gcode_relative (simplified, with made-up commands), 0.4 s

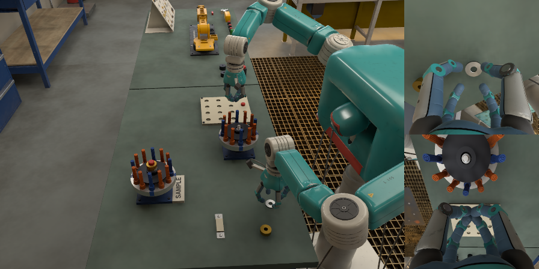R 408 -302 185, -1 0 -100, 59 -80 -1, 2, tips 0 -9 119, 6 0 118, 0 7 118, -6 0 118. L 379 74 36, 0 0 -100, -1 -100 0, 44, tips 0 29 123, 28 0 123, 0 -28 123, -28 0 123. Base. Camera 722 765 890, -14 -77 -62, -98 19 -2

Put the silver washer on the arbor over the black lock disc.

T1 G91 G1 X-0.4 Y-3.4 Z-0.3 A0.0 B0.0 C0.0 S20.7
T1 M100 (thumb) 0.0 -8.0 4.8
T1 M100 (index) 12.2 0.0 7.0
T1 M100 (middle) 0.0 12.2 7.5
T1 M100 (ring) -12.0 0.0 6.9
T2 G91 G1 X-0.1 Y-3.6 Z-6.1
